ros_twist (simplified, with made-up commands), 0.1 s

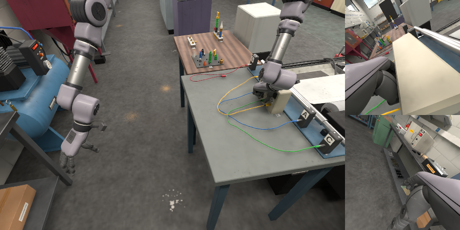R 610 -93 100, 3 0 -100, 100 -4 3, 96, tips 15 -12 123, 26 105 124, 5 106 125, -16 106 122, -40 102 103. L -155 374 58, -9 7 -99, 65 76 0, 24, tips 15 -28 124, 22 -66 126, 5 -66 125, -11 -40 66, -27 -38 60. Base. Camera 707 436 702, -56 -44 -70, -57 82 -6

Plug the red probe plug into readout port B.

right_twist: {linear: {x: 0.000, y: 0.000, z: 0.000}, angular: {x: 0.00, y: 0.00, z: 0.00}}
right_gripper: {position: 0.096}
right_thumb: {thumb_x: 0.000, thumb_y: 0.000, thumb_z: 0.000}
right_index: {index_x: 0.000, index_y: 0.000, index_z: 0.000}
right_middle: {middle_x: 0.000, middle_y: 0.000, middle_z: 0.000}
right_ring: {ring_x: 0.000, ring_y: 0.000, ring_z: 0.000}
right_little: {little_x: 0.000, little_y: 0.000, little_z: 0.000}
left_twist: {linear: {x: 0.021, y: -0.066, z: 0.077}, angular: {x: 0.00, y: 0.00, z: -0.10}}
left_gripper: {position: 0.024}
left_thumb: {thumb_x: 0.000, thumb_y: 0.000, thumb_z: 0.000}
left_index: {index_x: 0.000, index_y: 0.000, index_z: 0.000}
left_middle: {middle_x: 0.000, middle_y: 0.000, middle_z: 0.000}
left_ring: {ring_x: 0.000, ring_y: 0.000, ring_z: 0.000}
left_little: {little_x: 0.000, little_y: 0.000, little_z: 0.000}
cmd_vel: {linear: {x: 0.000, y: 0.000}, angular: {z: 0.00}}
